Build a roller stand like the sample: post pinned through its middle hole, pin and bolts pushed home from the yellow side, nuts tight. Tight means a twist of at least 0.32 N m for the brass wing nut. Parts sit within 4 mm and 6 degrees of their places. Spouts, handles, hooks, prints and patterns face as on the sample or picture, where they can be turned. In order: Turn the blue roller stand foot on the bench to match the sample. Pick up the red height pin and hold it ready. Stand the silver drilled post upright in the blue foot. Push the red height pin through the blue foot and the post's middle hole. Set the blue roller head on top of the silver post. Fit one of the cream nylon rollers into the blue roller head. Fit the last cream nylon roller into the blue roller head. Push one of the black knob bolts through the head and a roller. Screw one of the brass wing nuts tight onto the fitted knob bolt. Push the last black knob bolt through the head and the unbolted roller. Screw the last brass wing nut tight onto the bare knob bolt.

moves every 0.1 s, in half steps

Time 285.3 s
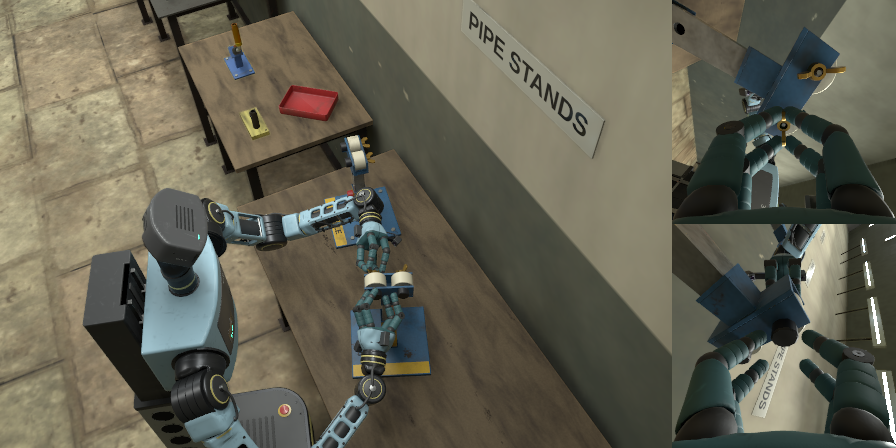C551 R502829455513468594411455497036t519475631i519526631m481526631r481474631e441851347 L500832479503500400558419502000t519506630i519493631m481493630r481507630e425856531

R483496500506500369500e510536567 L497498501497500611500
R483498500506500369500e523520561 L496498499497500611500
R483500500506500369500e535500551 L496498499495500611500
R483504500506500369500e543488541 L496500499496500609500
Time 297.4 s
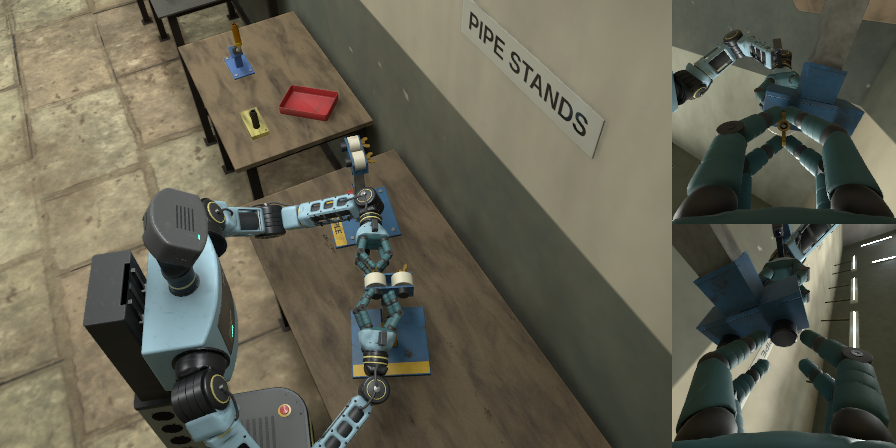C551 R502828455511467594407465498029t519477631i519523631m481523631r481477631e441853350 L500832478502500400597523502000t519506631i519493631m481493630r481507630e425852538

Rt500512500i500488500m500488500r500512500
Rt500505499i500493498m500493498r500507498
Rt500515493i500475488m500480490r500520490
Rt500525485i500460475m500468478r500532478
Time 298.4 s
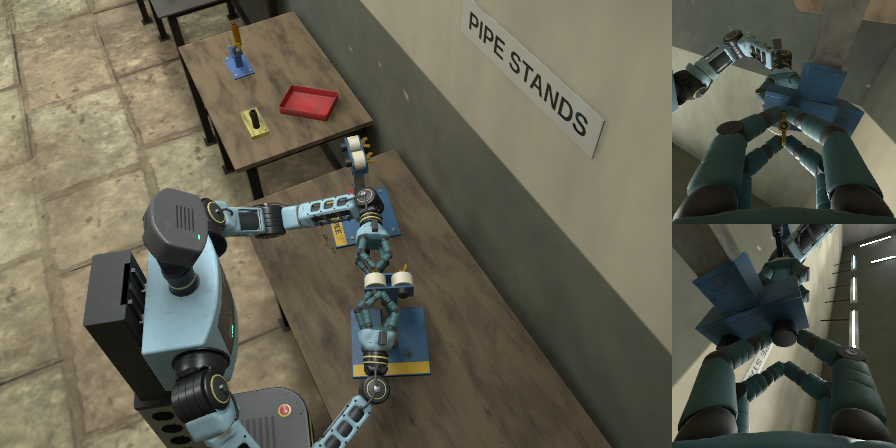C551 R502828455510466594407465498022t518482630i519519631m481505626r481495625e441853350 L500832478502500400597523502000t519506631i519493631m481493630r481507630e425852538

R504504499497500582500 L496498499501500449500
R507506498496500613500 L497498497502500429500
R506508500495500623500 L497498497502500422500e504514478
R504510499497500624500 L497498497502500422500
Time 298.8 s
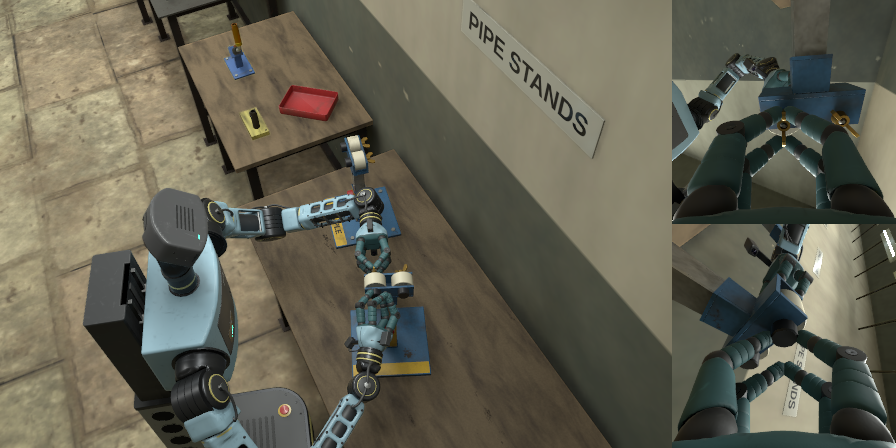C551 R503830455526478594439421498021t518482630i519519631m481505626r481495625e443845342 L500832478502501400599488502000t519506631i519493631m481493630r481507630e425853536

R504512501496500626500 L497498497502500422500
R499512502496500626500 L497500497502500422500
R497512501494500625500 L497500497502500422500
R496512501494500625500 L498500495502500422500
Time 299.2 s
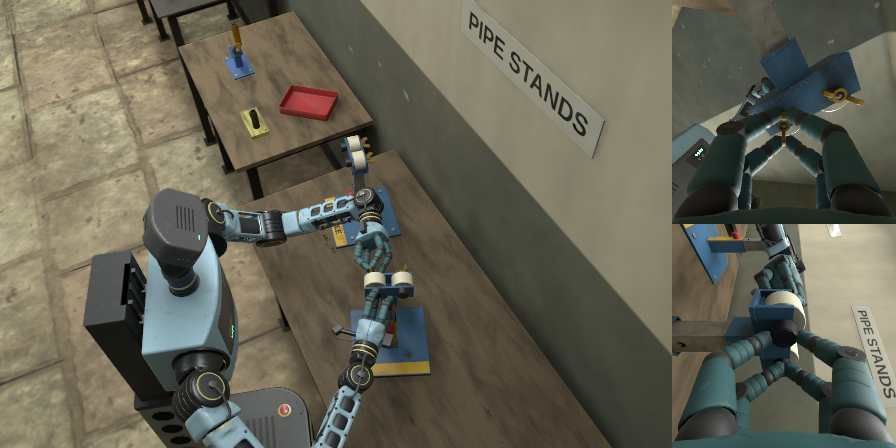C551 R504833456532503595509400500021t518482630i519519631m481505626r481495625e452825335 L500832478503500400584445502000t518506631i519493631m481493630r481507630e425855533

R494510500494500625500 L498500495502500422500
R492508499494500625500 L498500495502500420500
R492506497494500619500 L498500495502500420500
R495502496494500585500 L498500495502500420500e506508477
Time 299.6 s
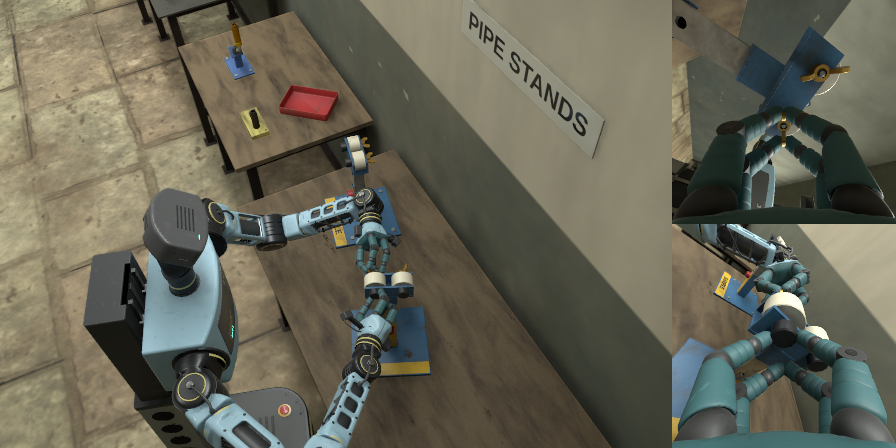C551 R503835456521525595574432501021t518482630i519519631m481505626r481495625e459797338 L500832478503500400550413501000t518506631i519492631m481494630r481507630e425857531

R499498497495500545500 L498500495502500420500
L497500497503500425500
L497500497502500427500
L497500497502500435500
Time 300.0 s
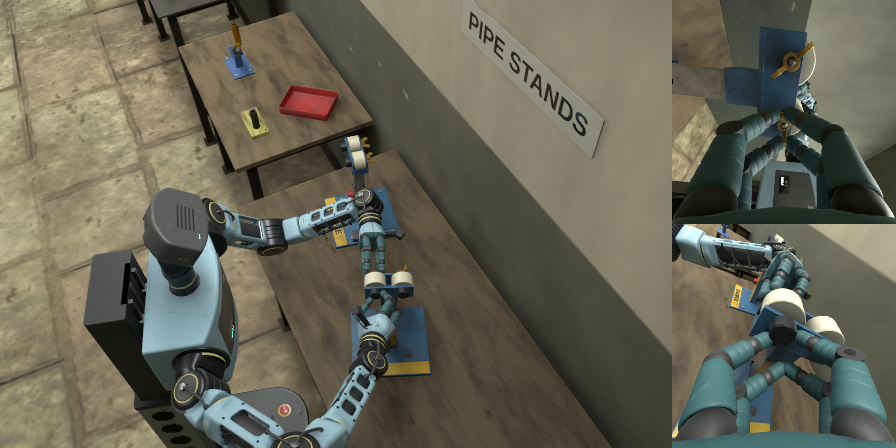C551 R503836455516531594585448502019t517481630i519517630m481505626r481495625e460788342 L500832478503500400508400500000t519505631i519492631m481494629r481508630e426858528

L497500497503500444500
Ri499461473 L498500495502500463500
R492492499 L499502496501500479500t500476485i500541466m500537467r500460463
L499502496
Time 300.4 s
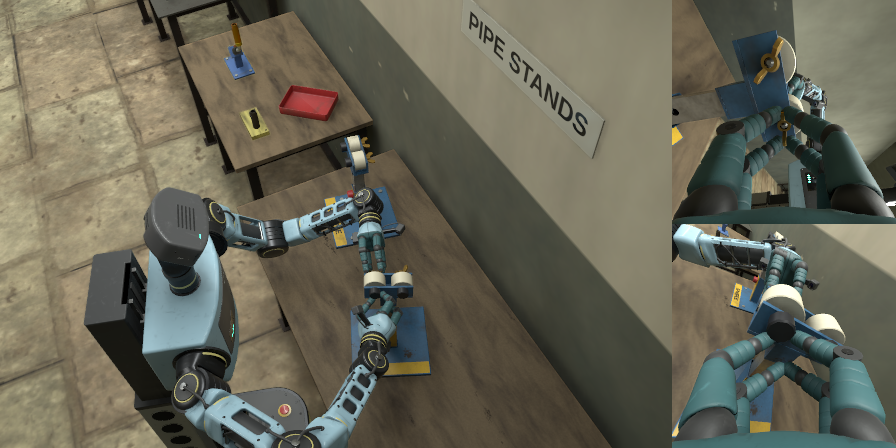C551 R503837455517531593585448502015t517483630i519514629m481505626r481495625e460788342 L500832478503500400482402500000t519505631i519492631m481494629r481508630e426858527

hold
Rt502529484i499463474
L498502495502500501500
Ri499463474
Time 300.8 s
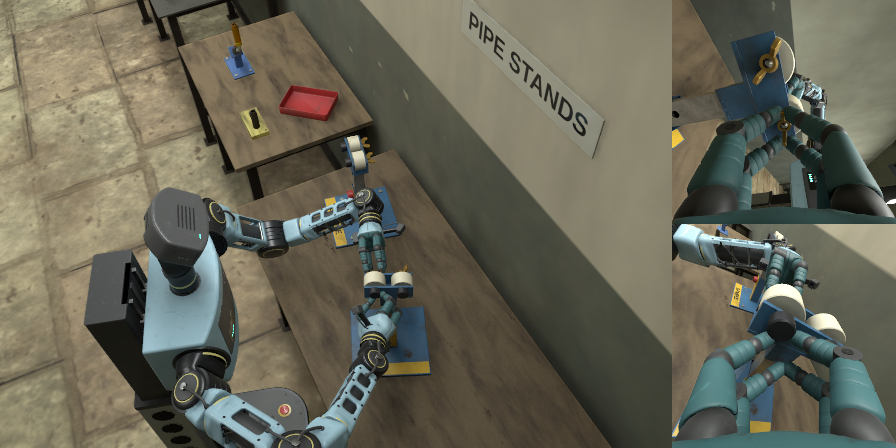C551 R503837455517532593585448502014t518483630i519513629m481505626r481495625e460788342 L500832478503499400481402500000t519505631i519492631m481494629r481508630e426858527

Ri499463474 L498502495501500490500
Ri498463474 L498502495502500471500
Ri498463474 L499502496503500455500
Ri498464474 L500502494505500444500m500537468
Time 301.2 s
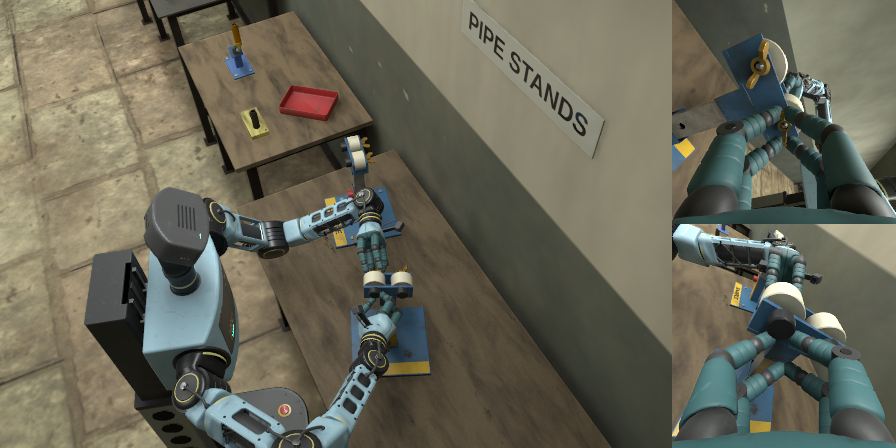C551 R503837456517532593585448502011t518485630i519511629m481505626r481495625e460788342 L500832478502499400465406500000t519505631i519492631m481494629r481508630e426858526

L498502493503500442500
L498502493503500442500
L499504491503498442500e506504483
Rt501525486i500468476m500471479r500528479 L499504491504498440500
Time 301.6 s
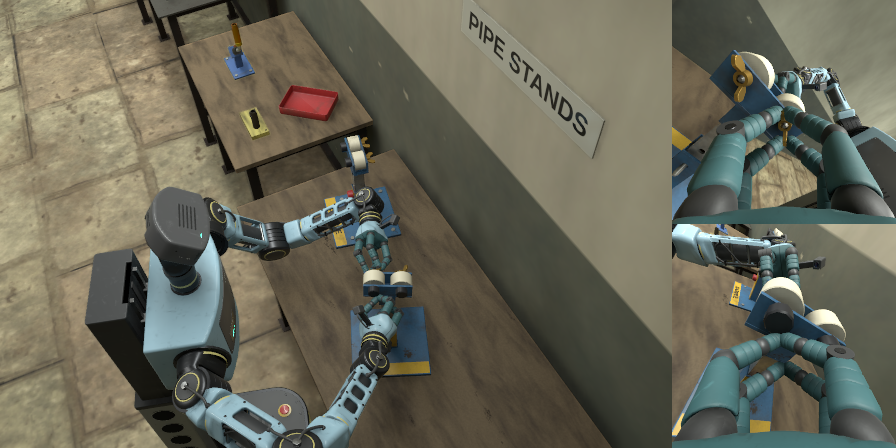C551 R504837455517532593586448502000t518493626i519502624m481505626r481495625e460788342 L500832479503500400435424499000t519506631i519492631m481494629r481508629e426859525

Rt501520489i500474481r500529479 L498504489503500450500
L500504489502500469500
Rt501496504i500512506m500506505r500494505 Lt500472480i500541465m500536470r500462470
Rt502500501i500498501m500496500r500503500
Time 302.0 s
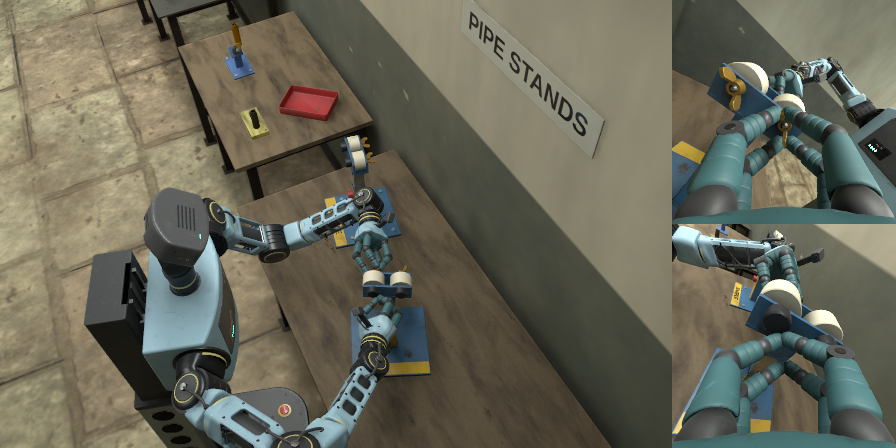C551 R504837454517532593586448502000t516493628i519506627m481507628r481493628e460788342 L500832479503500400423436498000t519505630i519492631m481495629r481508629e427859523

Rt502511495i500481490m500480489r500520489
Rt503518489i500469479m500469478r500531479
Rt503514493i500477486m500476485r500524485 L500502489501500496500
Rt503511495i500482490m500481489r500519489 L500502489502500482500
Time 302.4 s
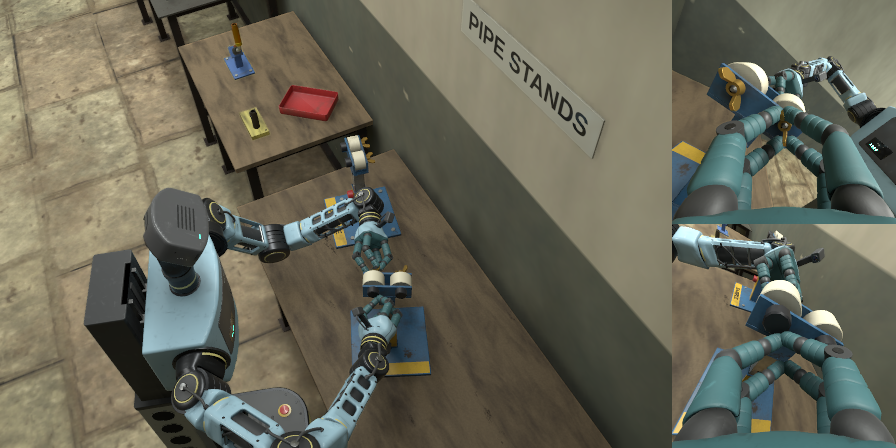C551 R504837454517532593586448502000t516493628i519503627m481505628r481495628e460788342 L500832479502500400422438498000t519505630i519492631m481495629r481508629e427859523

Rt502509496i500485492m500483491r500516491 L501502490502500463500
Rt502497502i500503502m500501501r500498501 L501502490503500448500
Rt503501500i500496499m500494498r500506498 L501502490502498441500
Rt503504499i500492497m500490496r500509496 L500502489502498441500
